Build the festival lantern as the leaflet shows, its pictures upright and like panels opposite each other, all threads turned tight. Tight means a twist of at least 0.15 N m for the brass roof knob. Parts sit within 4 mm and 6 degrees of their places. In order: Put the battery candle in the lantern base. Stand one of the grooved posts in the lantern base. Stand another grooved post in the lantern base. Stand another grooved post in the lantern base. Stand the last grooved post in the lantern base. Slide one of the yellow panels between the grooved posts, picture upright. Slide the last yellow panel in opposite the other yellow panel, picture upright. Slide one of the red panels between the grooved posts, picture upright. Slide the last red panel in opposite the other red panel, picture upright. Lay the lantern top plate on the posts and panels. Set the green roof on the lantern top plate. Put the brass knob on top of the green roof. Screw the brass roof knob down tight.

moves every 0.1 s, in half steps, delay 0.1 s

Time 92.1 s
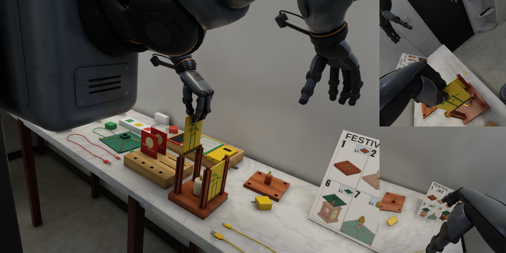C522 R579535398500600500588500547096t517487622i529606623m506607625r482607621e545463300 L510568439503600498424503565000t517461623i524445624m506446624r487458557e405515469

hold
hold
hold
L501508497504504498500
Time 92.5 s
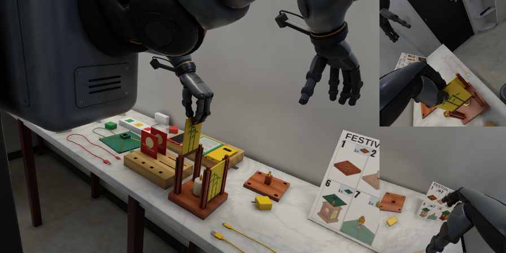C522 R579535398500600500588500547096t517487622i529606623m506607625r482607621e545463300 L510569439503600498424503565000t517461623i524445624m506446624r486457556e405516469

L500520496507506496500e502502499
L500540496e503510496
L502556499e501522493
L500564500e502530490
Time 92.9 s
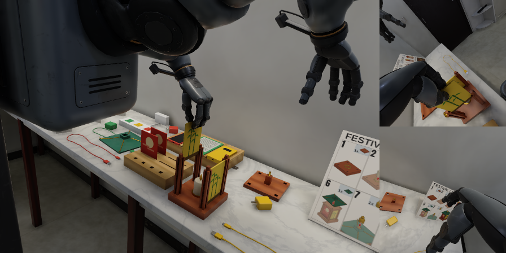C522 R579535398500600500588500547096t517487622i529606623m506607625r482607621e545463300 L511576439504600501426503567000t517461623i524445624m506446624r486457556e405518468

L498564501e502528490
L499566498e503528489
L500564500e505528488
L499556498e503524489
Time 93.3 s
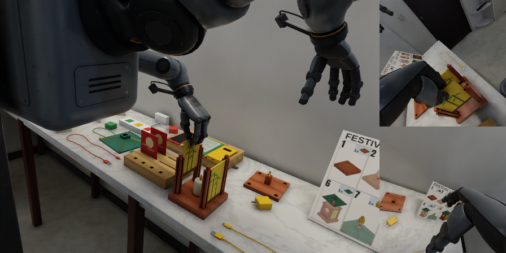C522 R579535398500600500588500547096t517487622i529606623m506607625r482607621e545463300 L511590439504600501426503567000t517461623i524445624m506446624r486457556e407525466

L500544500e504518491
L500532500
L500520500
L500510500
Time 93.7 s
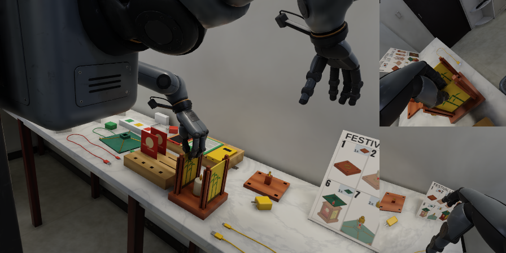C522 R579535398500600500588500547096t517487622i529606623m506607625r482607621e545463300 L511599439504600501426503567000t517461623i524445624m506446625r486457556e408528464

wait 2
Lt501485495i499509497
Lt501489497i499507498m500505498
Lt500496499i500502499m500502499
Lt500501500i500499500m500499500
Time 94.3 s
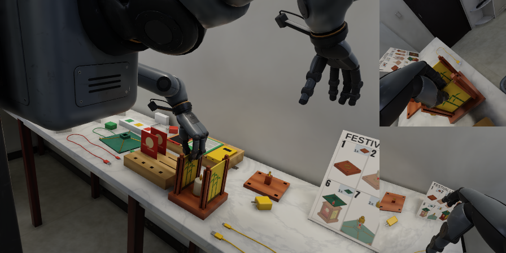C522 R579535398500600500588500547096t517487622i529606623m506607625r482607621e545463300 L511600439504600501426503567000t517461624i524445624m506446625r486457556e408528464

L498502501500498500500i500499500
L498500501t500502500i500498500m500498500
L500488500t500502500i500497500m500497500
L500470500t500506500i501494500m500493500r500501502
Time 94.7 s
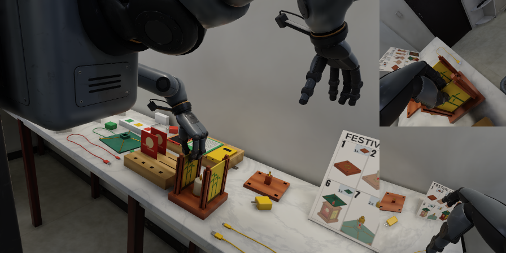C522 R579535398500600500588500547096t517487622i529606623m506607625r482607621e545463300 L511599439504600501425503566004t517464624i524442624m506443625r486457556e407528465

L500448500t500508500i501492500m500491500r500501505
L498432501500498500500i501495500r500501506
L496440505500490500500i500497500r500501505
L492456511500482500500r500501505
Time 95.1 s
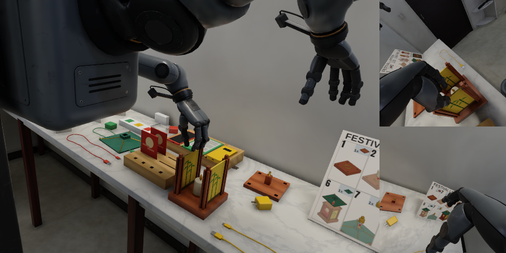C522 R579535398500600500588500547096t517487622i529606623m506607625r482607621e545463300 L510586439505600501423503563019t517471624i525435624m506435625r487459562e405523467

L482476521498474501500r500501504
L473490530498466501500r500501503
L467500533500462500500
L467504533501462502500r500500501
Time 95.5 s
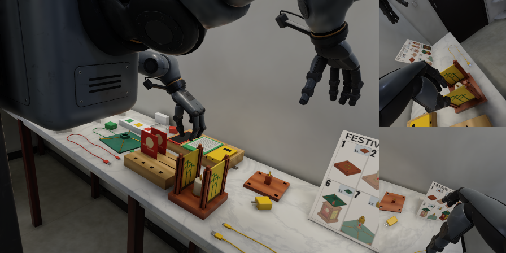C522 R579535398500600500588500547096t517487622i529606623m506607625r482607621e545463300 L505583445504600502410503543020t517471624i525435624m506435625r487460566e395522467

L468506535499462503500
L468508535498462501500
L470508534500462500500
L468508535500462500500
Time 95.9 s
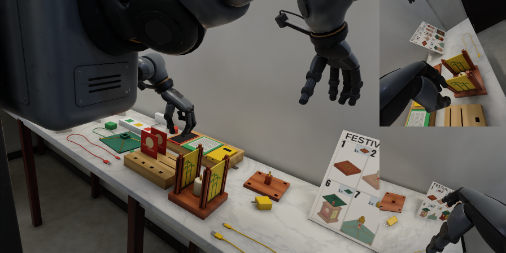C522 R579535398500600500588500547096t517487622i529606623m506607625r482607621e545463300 L498585452502600502401502515020t517472624i525435624m506435625r487460567e385525464

L468508535500462500500
L469510536501462502500
L470510534499464503500
L470508534498462501500
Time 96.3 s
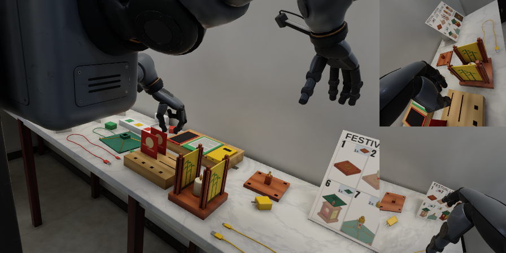C522 R579535398500600500588500547096t517487622i529606623m506607625r482607621e545463300 L491587460501600502401501487020t517472624i525435624m506435625r487460567e377528460

L470508534500462500500e474510484
L469510536500462500500
L469510536500462500500
L471510535499462503500
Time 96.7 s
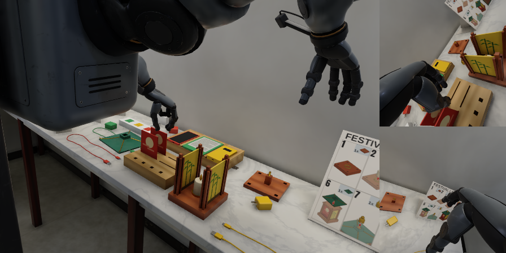C522 R579535398500600500588500547096t517487622i529606623m506607625r482607621e545463300 L484588468501600501409501459020t517472624i525435624m506435625r487460567e372531456

L471510535498464501500
L471510535500464500500
L470512534500462500500
L472510533500464500500
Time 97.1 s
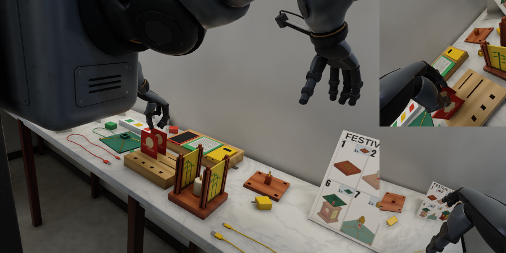C522 R579535398500600500588500547096t517487622i529606623m506607625r482607621e545463300 L478591476500600500424500435020t517472624i525435624m506435625r487460567e369534453

L476508528501470502500
L482506521501478502500
L492504511500488500500
hold
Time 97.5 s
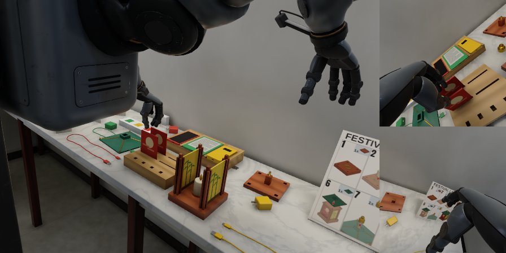C522 R579535398500600500588500547096t517487622i529606623m506607625r482607621e545463300 L474592480500600500437500422020t517472624i525435624m506435625r487460567e368536451

hold
L499500498
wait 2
L500510500
L500522500
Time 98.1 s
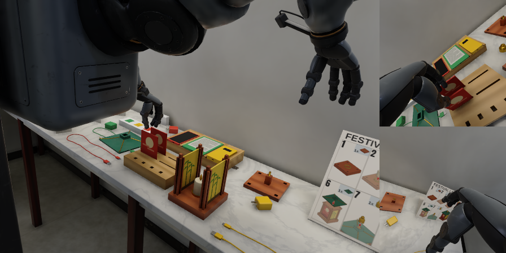C522 R579535398500600500588500547096t517487622i529606623m506607625r482607621e545463300 L474592480500600500437500422020t517472624i525435624m506435625r487460567e368536451

L498538501e503508496
L498548501
L499542498500502500500
L499528498
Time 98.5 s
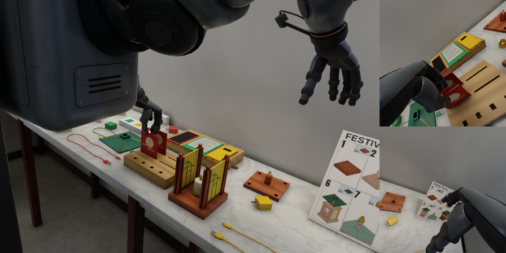C522 R579535398500600500588500547096t517487622i529606623m506607625r482607621e545463300 L474601480500600500437500423020t517472624i525435624m506435625r487460567e369539449

L500514500
hold
hold
hold
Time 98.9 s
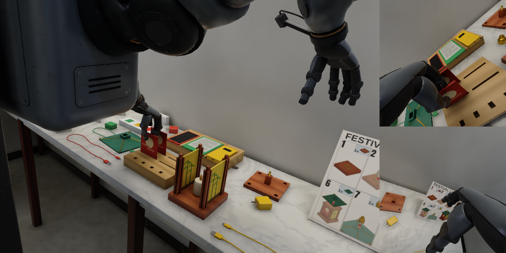C522 R579535398500600500588500547096t517487622i529606623m506607625r482607621e545463300 L474604480500600500436500423020t517472624i525435624m506435625r487460567e369540449

Lt500495500i500503500m500505500
hold
Lt500495500i500503501m500505500
Lt500495500i500504501m500505500
Lt500496500i500505500m500505500
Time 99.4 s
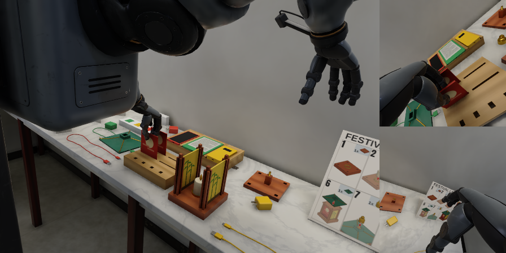C522 R579535398500600500588500547096t517487622i529606623m506607625r482607621e545463300 L474604480500600500436500423010t517466624i525438625m506441625r487460567e369540449

Lt500496500i499507500m500506500
Lt500495500i499507500m500506500
Lt500495500i499506500m500503500
Lt500496498i500502498m500502498
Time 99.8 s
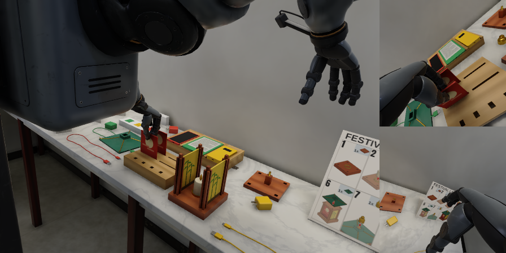C522 R579535398500600500588500547096t517487622i529606623m506607625r482607621e545463300 L474604480500600500436500423001t517463624i524445626m506445626r487460567e369540449

Lt501490496i500504498m500505497r500500498
Lt502485494i500506497m500507496r500500497
Lt502485494i499507497
L500492500t502485495i499508497m500508496r500500497
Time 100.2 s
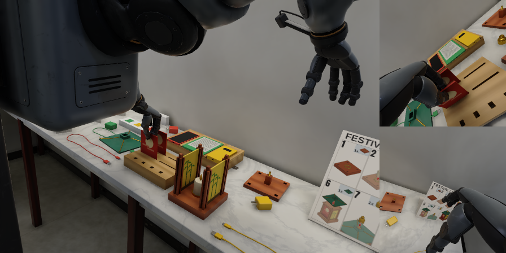C522 R579535398500600500588500547096t517487622i529606623m506607625r482607621e545463300 L474604480500600500436500423000t517461623i524445625m506446625r487460564e369540449

L500480500r500500497
L500458500r500500497
L499436498r500500497
L505426493
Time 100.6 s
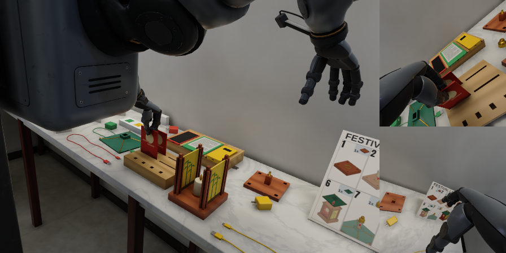C522 R579535398500600500588500547096t517487622i529606623m506607625r482607621e545463300 L474595480500600500436500423000t517461623i524445625m506446625r487460560e368537450

L514428484r500499497
L528434467502500499500e521490518
L544436450
L555440437502502499500m500508496r500499499
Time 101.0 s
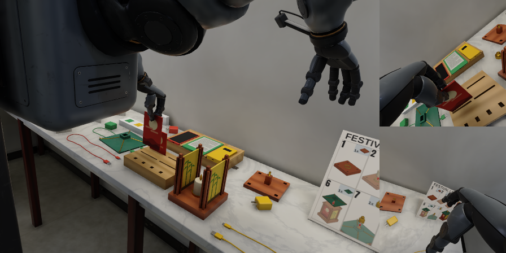C522 R579535398500600500588500547096t517487622i529606623m506607625r482607621e545463300 L479580473501600501436501423000t517461623i524445625m506446625r487459558e372535454

L560444430
L563450426502502499500
L562452425
L560456421502502499500e592512508
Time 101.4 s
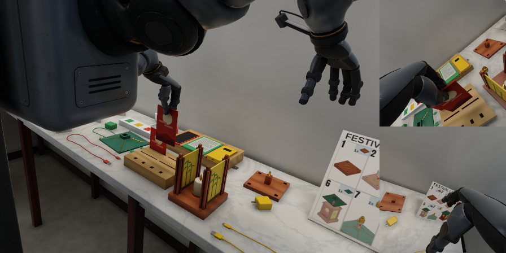C522 R579535398500600500588500547096t517487622i529606623m506607625r482607621e545463300 L493569458502600502435503424000t517461623i524445625m506446625r487458557e389540456

L560462417502502499500e594508503
L557470414502502499500e596510493
L552478410502502499500
L547488408502502499500
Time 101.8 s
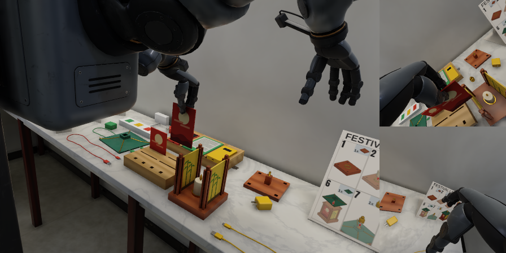C522 R579535398500600500588500547096t517487622i529606623m506607625r482607621e545463300 L506562439502600504434504425000t517461623i524445625m506446625r487458557e410542455

L540496412502502499500
L530502428502502499500
L519504454
L508504476
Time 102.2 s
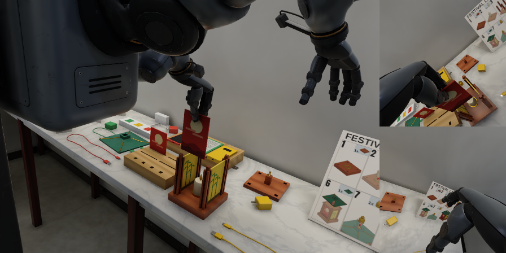C522 R579535397500600500588500547096t517487622i529606623m506607625r482607621e545463300 L513562423503600505434506426000t517461623i524445625m506446625r487458557e423544450

L501502493
hold
hold
hold
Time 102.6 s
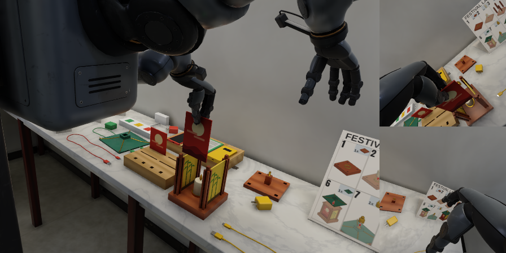C522 R579535398500600500588500547096t517487622i529606623m506607625r482607621e545463300 L513562422503600505434506426000t517461623i524445625m506446625r487458557e424545449

L504500498500496500500
L504500498497494499500
L502502499
L500504500
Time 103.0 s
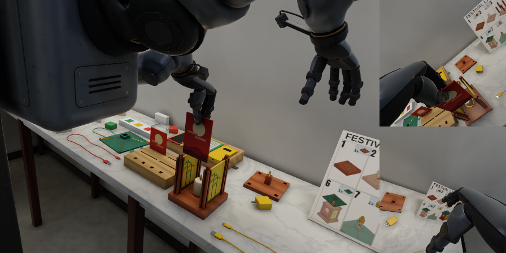C522 R579535398500600500588500547096t517487622i529606623m506607625r482607621e545463300 L514563422503600504436505424000t517461623i524445625m506446625r487458557e424545448

L500510500
L500514500e497498504
L500518500e496498505
L500518500
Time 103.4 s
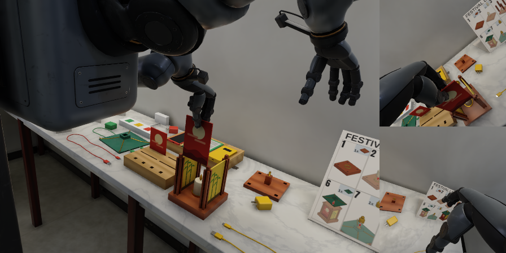C522 R579535398500600500588500547096t517487622i529606623m506607625r482607621e545463300 L514566422503600504435505424000t517461623i524445625m506446625r487458557e424545449

L500518500
L500516500
L498510501
hold
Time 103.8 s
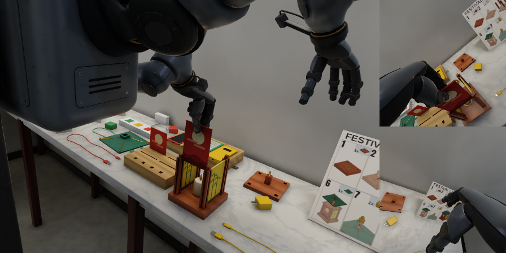C522 R579535398500600500588500547096t517487622i529606623m506607625r482607621e545463300 L514569422503600504436505424000t517461623i524445625m506446625r487458557e423546449

L499500498
hold
L500500500
L500508500
L500522500
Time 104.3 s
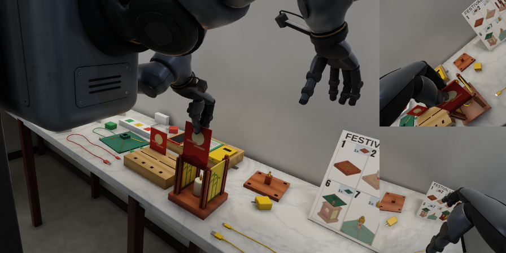C522 R579535398500600500588500547096t517487622i529606623m506607625r482607621e545463300 L514570422503600504435505424000t517461623i524445625m506446625r487458557e422546448

L500538500
L500552500499500503500
L500560500
L502564499e488508495
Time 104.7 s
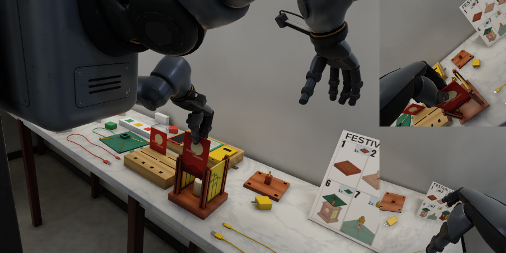C522 R579535398500600500588500547096t517487622i529606623m506607625r482607621e545463300 L514580422502600504435504424000t517461623i524445625m506446625r487458557e420549447

L500568500e488506495
L500566500e489510492
L500558500e492510493
L500544500
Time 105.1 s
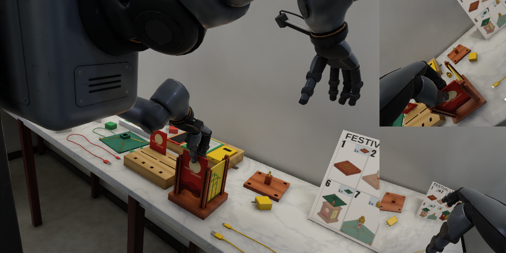C522 R579535398500600500588500547096t517487622i529606623m506607625r482607621e545463300 L514595422502600504435504424000t517461623i524445625m506446625r487458557e418551445

L500532500
L500522500
L500512500
hold
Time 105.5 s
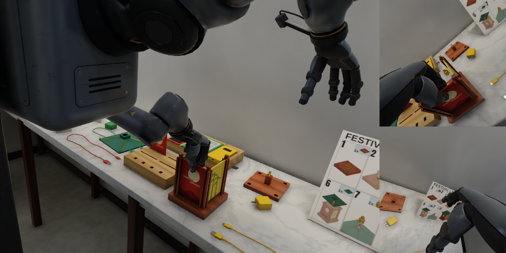C522 R579535398500600500588500547096t517487622i529606623m506607625r482607621e545463300 L515600422502600504435504424000t517461623i524445625m506446625r487458557e417552444

hold
Lt502489496i500506498m500506497
L500502500500498500500t501496499i500502499m500502499
Lt500501500i500499500m500499500
L499498498500498500500t500501500i500499500m500499500
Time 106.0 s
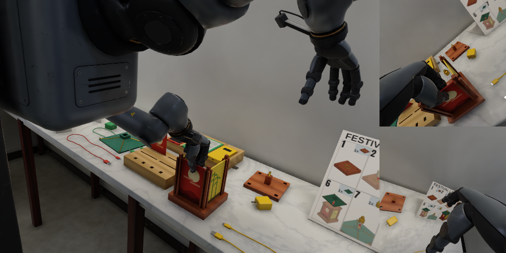C522 R579535398500600500588500547096t517487622i529606623m506607625r482607621e545463300 L514600422502600504436504423001t517462624i524444625m506445625r487458557e417552444

L499490498t500502500i500498500m500498500
L500476500t500502500i500498500m500498500
L500454500t500505500i501494500m500494500r500501501
L498438501t500508500i501492500m500491500r500501505e509486513
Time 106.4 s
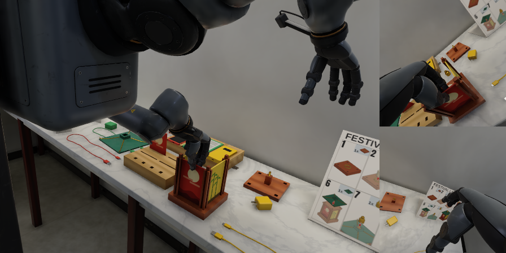C522 R579535398500600500588500547096t517487622i529606623m506607625r482607621e545463300 L514594422502600504436504423007t517465624i525441625m506442625r487458557e418551445

L499444503r500501505
L496460509r500501506
L488478529r500501505
L478492548
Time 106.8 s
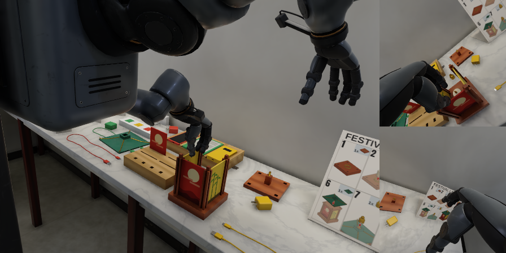C522 R579535397500600500588500547096t517487622i529606623m506607625r482607621e545463300 L513585425502600504436504423020t517471624i525435625m506435625r487460564e417549448

L466502569498500501500r500500502
L459506585r500500501e432478533
L455510591498500501500e429472533
L456512593498500501500e430472525
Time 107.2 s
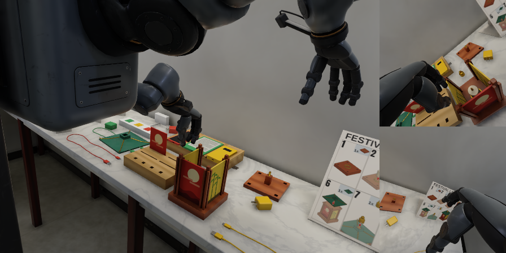C522 R579535398500600500588500547096t517487622i529606623m506607625r482607621e545463300 L505586442502600503436503423020t516472624i525435625m506434625r487460566e403544454

L457512590498498501500e431472520
L457510590498498501500e437470517
L456512593498500501500e439468514
L456512593498500501500e445466511
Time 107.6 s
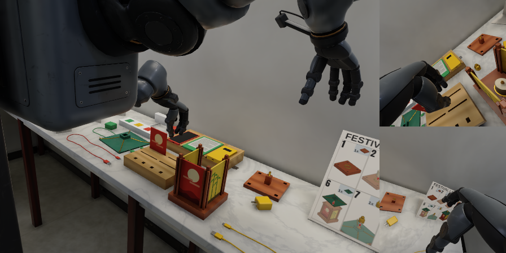C522 R579535398500600500588500547096t517487622i529606623m506607625r482607621e545463300 L495589462501600501437502423021t516472624i525435625m506434625r487460566e389538458

L456512593
L455512591
L459510582498500501500
L465508572
